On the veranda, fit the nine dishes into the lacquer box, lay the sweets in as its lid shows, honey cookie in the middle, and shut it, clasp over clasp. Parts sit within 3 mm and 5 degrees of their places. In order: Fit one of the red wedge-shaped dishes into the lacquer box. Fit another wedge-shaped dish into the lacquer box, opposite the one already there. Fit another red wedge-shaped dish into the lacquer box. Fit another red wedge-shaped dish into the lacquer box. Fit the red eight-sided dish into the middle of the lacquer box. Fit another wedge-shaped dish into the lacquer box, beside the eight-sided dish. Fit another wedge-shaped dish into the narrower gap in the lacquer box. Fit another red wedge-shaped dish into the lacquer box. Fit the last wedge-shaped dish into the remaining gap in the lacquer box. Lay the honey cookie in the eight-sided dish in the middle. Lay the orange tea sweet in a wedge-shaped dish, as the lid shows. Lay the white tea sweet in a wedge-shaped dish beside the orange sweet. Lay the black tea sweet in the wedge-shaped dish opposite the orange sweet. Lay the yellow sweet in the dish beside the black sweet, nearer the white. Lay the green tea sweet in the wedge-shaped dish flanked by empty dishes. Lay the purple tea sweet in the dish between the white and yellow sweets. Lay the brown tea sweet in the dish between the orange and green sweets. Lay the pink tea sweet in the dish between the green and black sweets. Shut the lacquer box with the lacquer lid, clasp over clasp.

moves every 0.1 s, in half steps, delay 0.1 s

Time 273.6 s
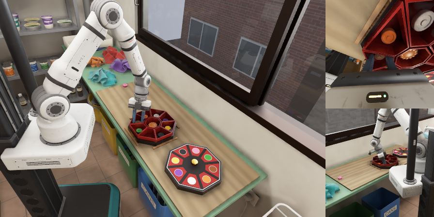C537 R477685459492593463598500479034e450547457

hold
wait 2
R498486500
R498470500
R500448498
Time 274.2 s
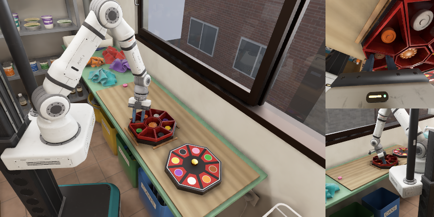C537 R477682460492593463598500479034e449545455

R500438500
R497446508500504498500
R492466521502510496511
R483484550503522492500
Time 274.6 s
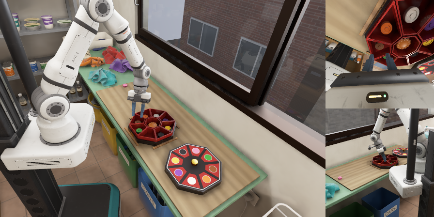C537 R477672460493593463597498477034e443540451

R474494581507532487500
R466500604508542483500
R461502615510548483500
R462502619510552483500
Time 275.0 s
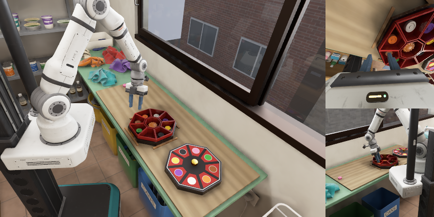C537 R471671478494595469588490454045e439540456

R462502620510552483500
R460502621511552485500
R460500621513554487500
R460500619513554487500
